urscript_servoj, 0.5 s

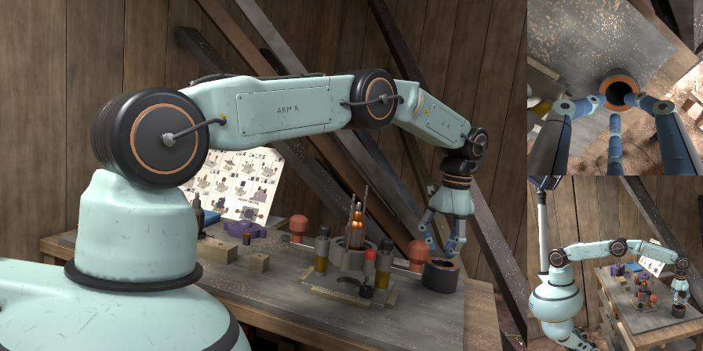R joints 48 68 34 8 72 52, 463 -520 117, 3 1 -100, -20 -98 -2, 31, tips 0 -24 147, 20 12 147, -20 12 147. Torso joints 277. Base. Camera -511 -214 422, 97 13 -18, 15 -98 9
servoj([0.8327, 1.1838, 0.6018, 0.1345, 1.2550, 0.9079])
rq_move(199)
set_thumb([0.000, -0.024, 0.147])
set_index([0.020, 0.012, 0.147])
set_middle([-0.020, 0.012, 0.147])
set_torso([0.277])
set_base([0.000, 0.000, 0.0000])

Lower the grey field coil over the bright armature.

servoj([0.8305, 1.2459, 0.5083, 0.1333, 1.2833, 0.9142])
rq_move(97)
set_thumb([0.000, -0.052, 0.147])
set_index([0.045, 0.026, 0.147])
set_middle([-0.045, 0.026, 0.147])
